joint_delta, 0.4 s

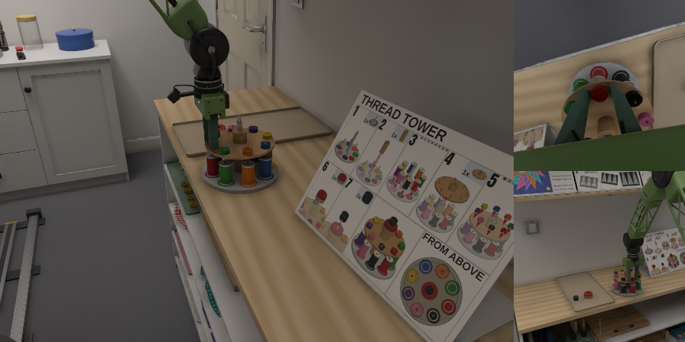R joints 5 36 109 0 35 -2, 803 -66 915, 0 0 -100, 4 100 0, 36. Torso joints 597. Base. Camera 535 -995 1369, 34 81 -48, 92 -39 0

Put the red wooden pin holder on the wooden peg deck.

R490483484500533510500 B500500500
